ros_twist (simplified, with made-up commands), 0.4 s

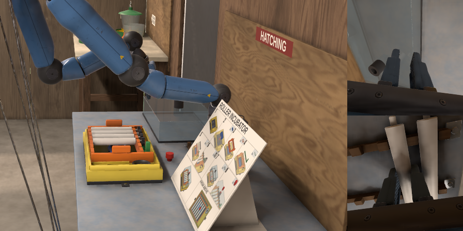R 635 -237 29, 0 0 -100, -26 -96 0, 23. L 565 150 164, 37 -5 -93, -81 47 -35, 22. Base. Camera -321 -1832 710, 43 86 -28, 90 -43 5

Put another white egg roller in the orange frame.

right_twist: {linear: {x: -0.001, y: 0.002, z: 0.027}, angular: {x: 0.00, y: 0.01, z: 0.00}}
right_gripper: {position: 0.016}
left_twist: {linear: {x: 0.000, y: 0.000, z: 0.000}, angular: {x: 0.00, y: 0.00, z: 0.00}}
left_gripper: {position: 0.022}
cmd_vel: {linear: {x: 0.000, y: 0.000}, angular: {z: 0.000}}
